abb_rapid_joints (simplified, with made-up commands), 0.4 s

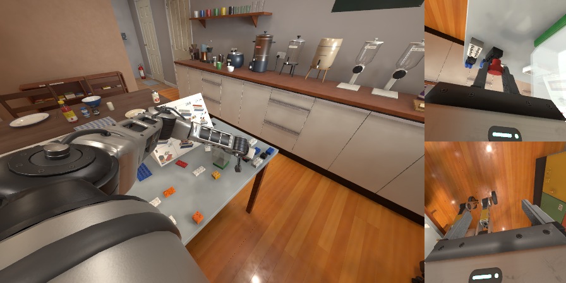R joints 103 78 -97 143 -84 91 -116, 271 -260 260, 0 0 -100, 0 -100 0, 110. L joints 68 48 -97 82 -147 47 -102, 595 319 79, 63 16 -76, -25 97 0, 30. Torso joints 473. Base. Head 45 38. Camera 101 61 578, 56 56 -61, 71 -71 0
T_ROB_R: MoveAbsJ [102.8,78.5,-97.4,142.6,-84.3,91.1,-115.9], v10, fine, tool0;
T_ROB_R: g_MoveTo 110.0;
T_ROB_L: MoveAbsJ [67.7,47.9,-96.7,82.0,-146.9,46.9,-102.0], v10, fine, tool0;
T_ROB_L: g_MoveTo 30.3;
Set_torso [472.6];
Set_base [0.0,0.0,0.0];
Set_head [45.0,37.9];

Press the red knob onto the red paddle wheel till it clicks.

T_ROB_L: MoveAbsJ [78.1,54.0,-93.6,92.8,-136.3,57.4,-110.1], v300, fine, tool0;
T_ROB_L: g_MoveTo 0.0;
Set_base [-0.2,0.0,0.0];
